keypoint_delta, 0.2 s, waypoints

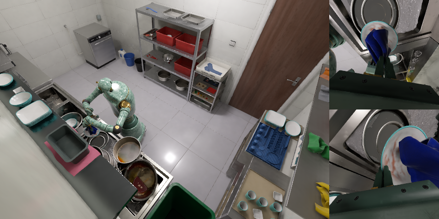R -869 1604 1081, -5 88 -47, 38 -42 -82, 2. L -818 1458 980, -37 89 25, -87 -24 -44, 5. Base. Camera 2499, 1 76 65, 100 -1 0

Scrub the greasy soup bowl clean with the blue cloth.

R500500500502497496498501504 L489546510503500501495498497 B500500500
